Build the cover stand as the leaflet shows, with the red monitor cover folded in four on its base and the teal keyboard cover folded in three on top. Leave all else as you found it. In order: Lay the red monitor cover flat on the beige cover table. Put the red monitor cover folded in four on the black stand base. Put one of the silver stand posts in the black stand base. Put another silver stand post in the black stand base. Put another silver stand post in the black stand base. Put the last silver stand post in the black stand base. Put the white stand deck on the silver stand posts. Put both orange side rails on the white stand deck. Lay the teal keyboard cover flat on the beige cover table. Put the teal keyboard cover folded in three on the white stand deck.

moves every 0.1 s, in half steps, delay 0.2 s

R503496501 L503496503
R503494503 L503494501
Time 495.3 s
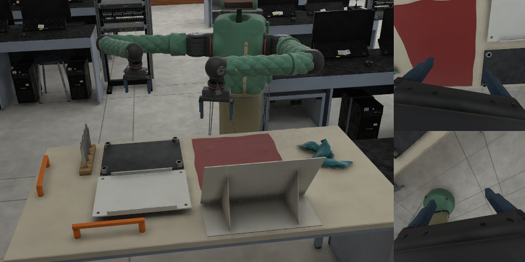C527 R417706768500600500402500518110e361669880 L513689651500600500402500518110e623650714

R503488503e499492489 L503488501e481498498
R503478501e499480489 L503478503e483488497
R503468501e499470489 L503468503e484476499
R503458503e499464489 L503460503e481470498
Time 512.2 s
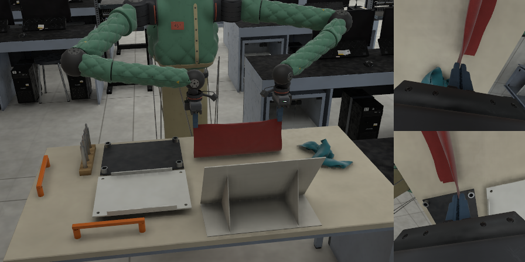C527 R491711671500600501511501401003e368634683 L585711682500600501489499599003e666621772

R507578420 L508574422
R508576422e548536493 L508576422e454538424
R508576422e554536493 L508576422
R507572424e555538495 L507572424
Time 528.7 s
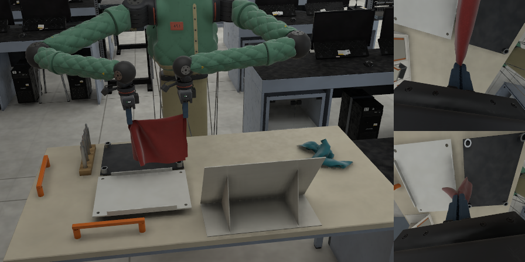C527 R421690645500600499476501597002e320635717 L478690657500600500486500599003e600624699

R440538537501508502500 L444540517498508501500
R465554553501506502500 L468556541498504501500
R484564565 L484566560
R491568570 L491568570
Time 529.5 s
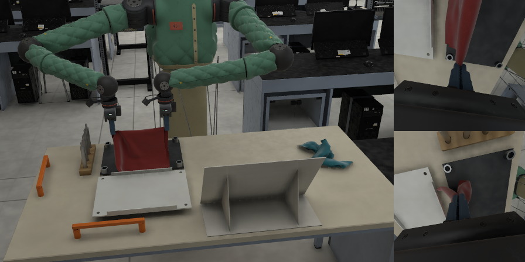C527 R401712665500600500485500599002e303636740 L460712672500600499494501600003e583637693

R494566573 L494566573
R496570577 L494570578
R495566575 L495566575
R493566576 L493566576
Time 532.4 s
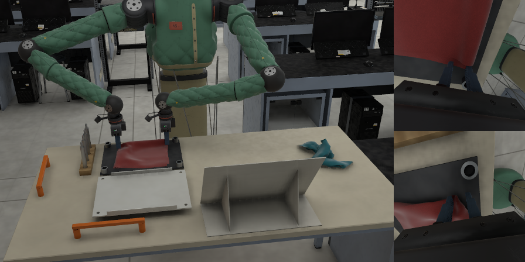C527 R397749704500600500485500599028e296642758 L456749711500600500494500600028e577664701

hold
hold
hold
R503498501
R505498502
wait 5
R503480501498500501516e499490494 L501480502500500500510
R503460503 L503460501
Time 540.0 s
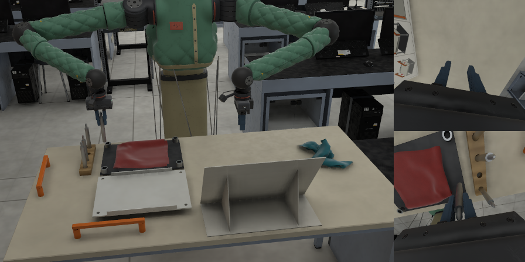C527 R388712689500600500401500490018e291625764 L539700652500600500494500600038e639621727

R608498547e546548419
R608500547 L501498502
R611500546
R609502547
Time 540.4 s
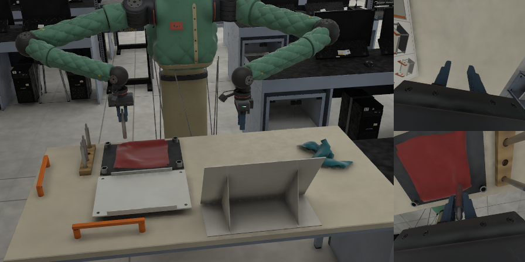C527 R410712698500600500401500490018e298633749 L539700652500600500494500600038e639620727

R607500546
R608500547e583556411
R610500548
R606500544
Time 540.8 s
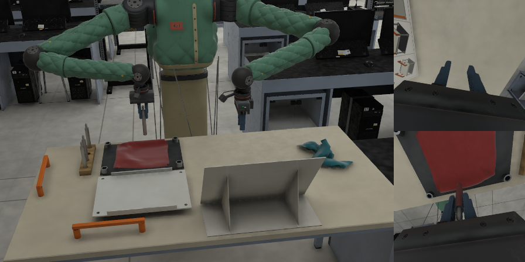C527 R433713707500600500401500490018e311646733 L539700652500600500494500600038e638620727

R601506544
R580520531
R559536519
R538538511
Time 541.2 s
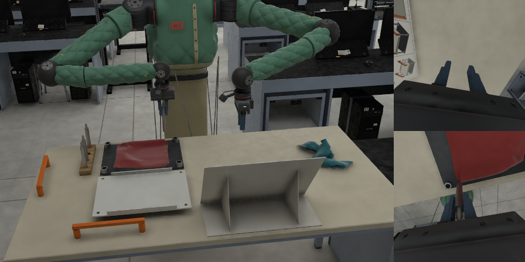C527 R456714716500600500401500490018e330659716 L540700652500600500494500600038e638620727

R521528508
R509514505e511506495
R501504502e504494494
Re501494497
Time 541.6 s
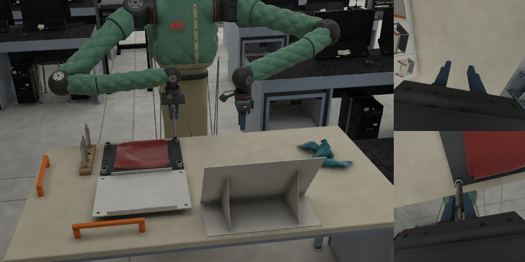C527 R465721719500600500401500490018e340667712 L540700652500600500494500600038e639620727

hold
hold
hold
R496502502
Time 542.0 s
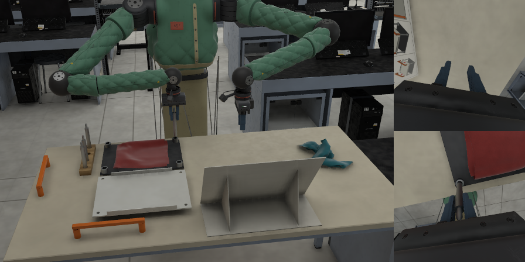C527 R466722719500600500401500490018e341667711 L540700652500600500494500600038e639620727

R496506502
R497508503
R499508503
R501508502
R501508502
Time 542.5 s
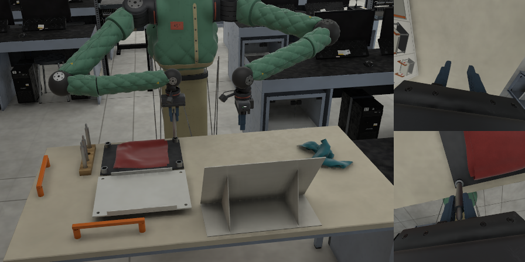C527 R465724719500600500401500490018e340667712 L540700652500600500494500600038e639620727

R499510503
R499510503
R498510501
R498508501
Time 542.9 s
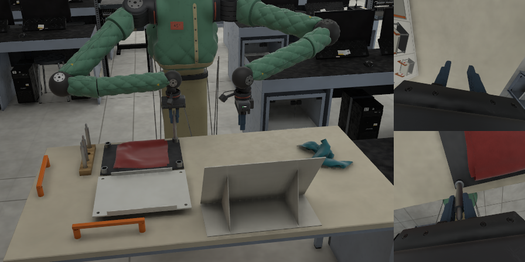C527 R465726719500600501401500490018e340668713 L540700652500600500494500600038e639620727

R499508503
R501508502
R501508502
R499504503
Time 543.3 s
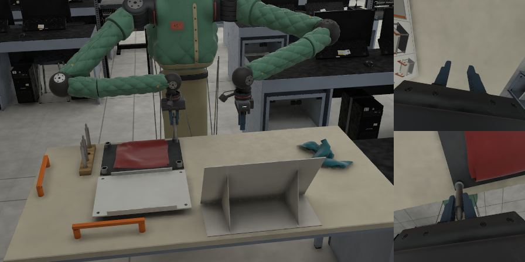C527 R465729719500600500401500490018e340669713 L540700652500600500494500600038e639620727

hold
R499498503
hold
hold
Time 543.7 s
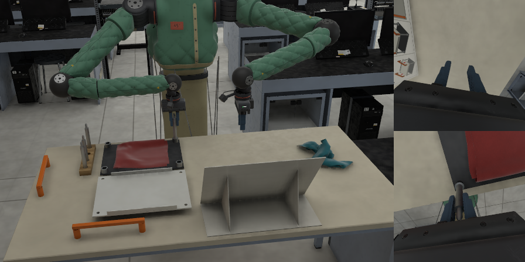C527 R465730719500600500401500490018e340670714 L540700652500600500494500600038e639620727

hold
hold
hold
R499498503500500500527
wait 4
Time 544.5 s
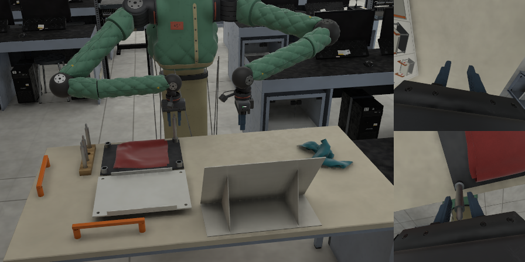C527 R465730719500600500401500490045e340670714 L540700652500600500494500600038e639620727

hold
hold
hold
R496498502
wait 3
R499474503
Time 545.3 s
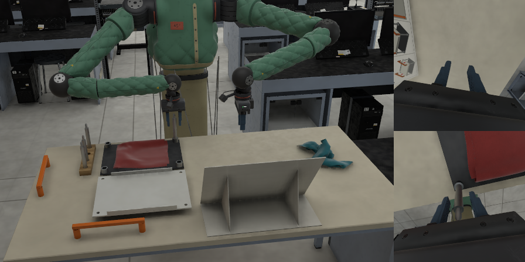C527 R465730719500600500401500490045e340670714 L540700652500600500494500600038e639620727

R499446503
R500416500
R496404500
R470416487e472446493
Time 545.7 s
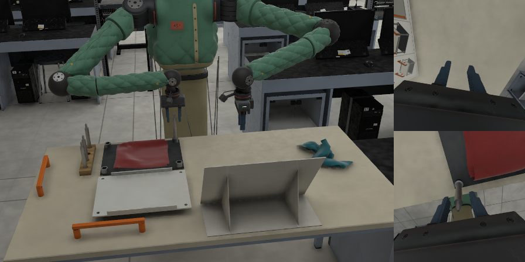C527 R465723719500600500401500490045e340668713 L540700652500600500494500600038e639620727

R442446474
R415476464
R401492457
R395500454
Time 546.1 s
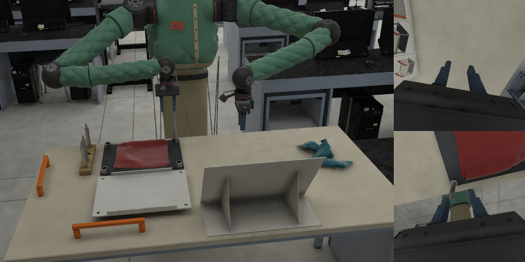C527 R457708715500600500401500490045e333658713 L540701652500600500494500600038e638620727

R393500450e417442573
R398498450498500501500e428440568
R400498451
R399498452
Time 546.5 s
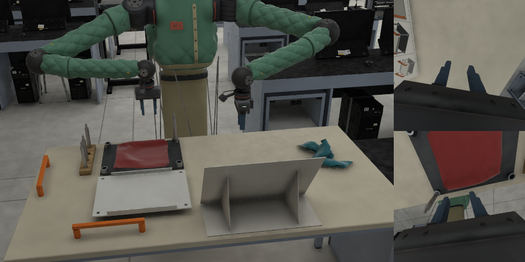C527 R435708705500600500401500490045e314646728 L539700652500600500494500600038e639620727

R396500451
R396498451
R397498453
R399498452
